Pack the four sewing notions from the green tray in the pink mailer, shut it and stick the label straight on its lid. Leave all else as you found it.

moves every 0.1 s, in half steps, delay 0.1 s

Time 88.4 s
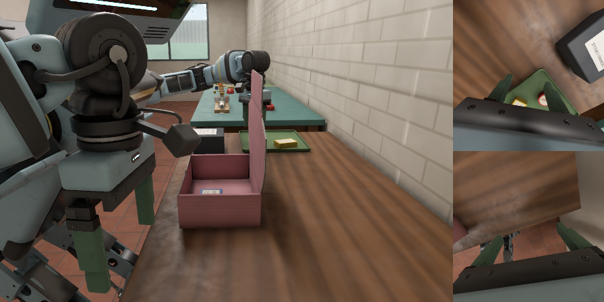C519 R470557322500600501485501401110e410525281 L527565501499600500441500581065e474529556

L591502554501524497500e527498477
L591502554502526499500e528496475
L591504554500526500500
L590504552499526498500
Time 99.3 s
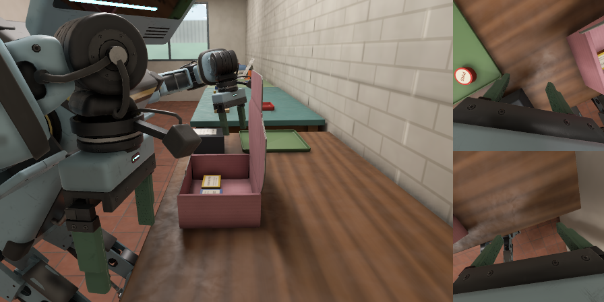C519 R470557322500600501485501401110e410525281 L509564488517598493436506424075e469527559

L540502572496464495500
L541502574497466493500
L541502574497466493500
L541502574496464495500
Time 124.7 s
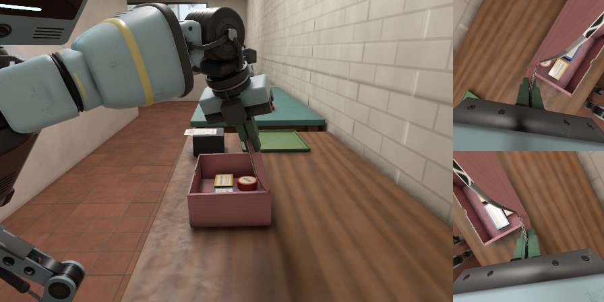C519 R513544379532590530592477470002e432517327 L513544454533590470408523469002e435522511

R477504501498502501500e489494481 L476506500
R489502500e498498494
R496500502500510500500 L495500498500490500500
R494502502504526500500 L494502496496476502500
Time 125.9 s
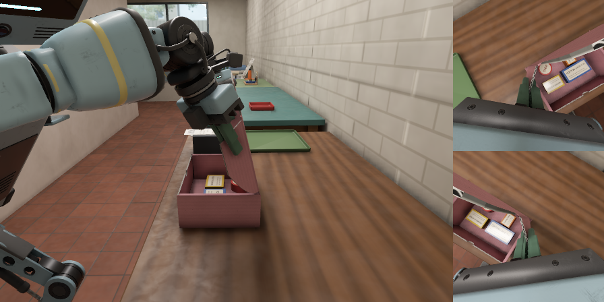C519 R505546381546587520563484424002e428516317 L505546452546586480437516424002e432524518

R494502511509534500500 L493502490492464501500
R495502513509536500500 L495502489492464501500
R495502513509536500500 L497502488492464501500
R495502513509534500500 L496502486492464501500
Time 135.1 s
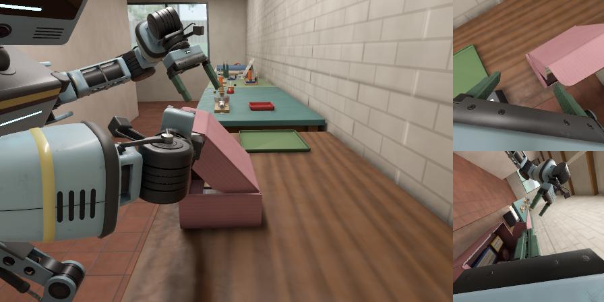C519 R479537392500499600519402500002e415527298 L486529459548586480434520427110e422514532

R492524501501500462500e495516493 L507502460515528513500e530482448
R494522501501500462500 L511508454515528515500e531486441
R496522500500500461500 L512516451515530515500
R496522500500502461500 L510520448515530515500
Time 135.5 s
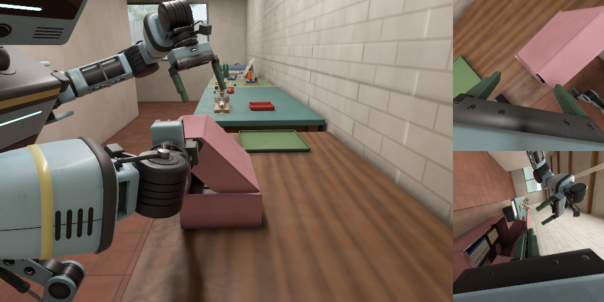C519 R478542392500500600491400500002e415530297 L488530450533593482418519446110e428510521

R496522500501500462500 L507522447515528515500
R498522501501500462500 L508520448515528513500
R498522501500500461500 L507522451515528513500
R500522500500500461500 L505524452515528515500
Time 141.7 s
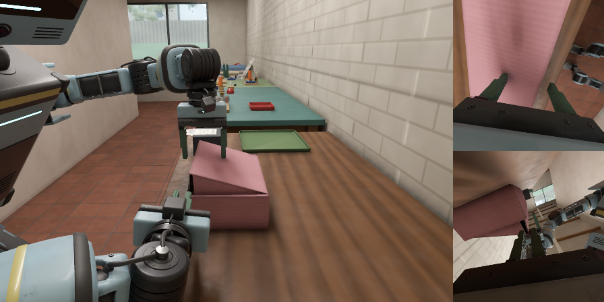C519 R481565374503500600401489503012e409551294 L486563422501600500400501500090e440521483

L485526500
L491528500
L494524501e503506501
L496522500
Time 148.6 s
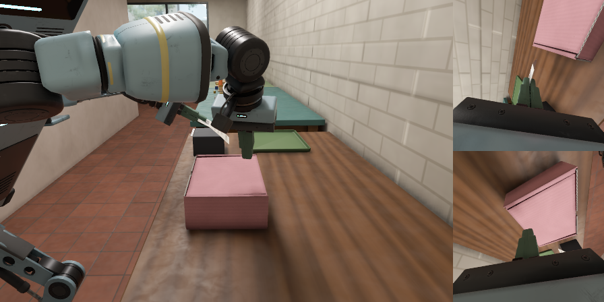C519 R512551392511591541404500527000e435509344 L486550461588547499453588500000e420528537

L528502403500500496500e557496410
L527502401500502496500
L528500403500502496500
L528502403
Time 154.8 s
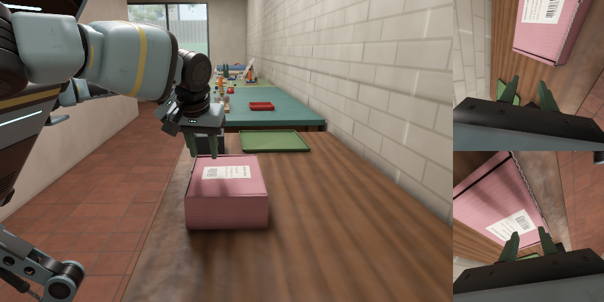C519 R488556411512591541404500527040e429499335 L483555457571571498429571502040e424527532

R457444451e467484440
R460448454e475504441
R476470471e487508464
R492492491e497506488
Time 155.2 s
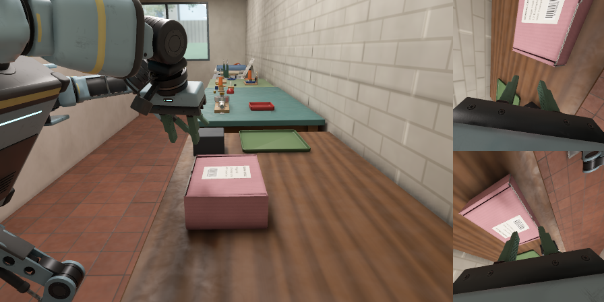C519 R478544401512590541404500526040e422496322 L483555457571571498429571502040e424527532

hold
hold
hold
hold
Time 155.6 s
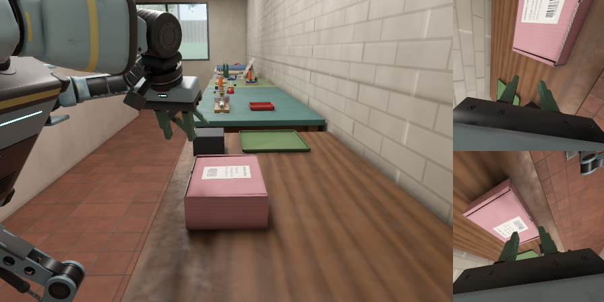C519 R477543400511591541404500526040e422496320 L484555457571571498429571502040e424527532

hold
hold
hold
hold
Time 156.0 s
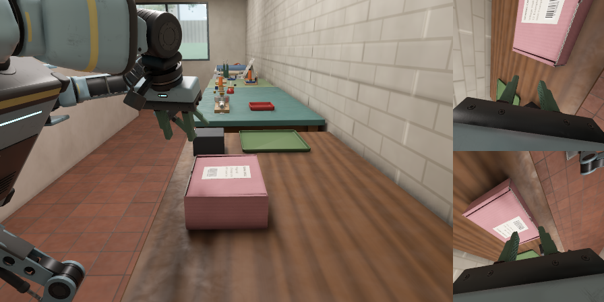C519 R477543400511591541404500526040e422496320 L484555457571571498429571502040e424527532

hold
hold
hold
hold
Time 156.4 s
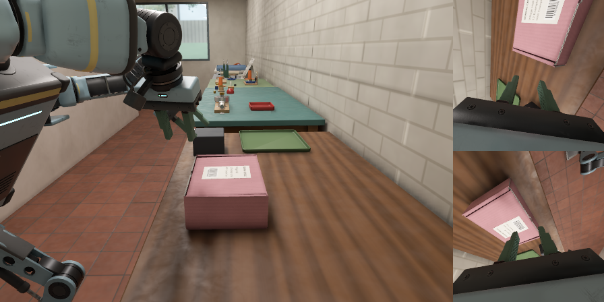C519 R477543400511591541404500526040e422496320 L484555457571571498429571502040e424527532

done
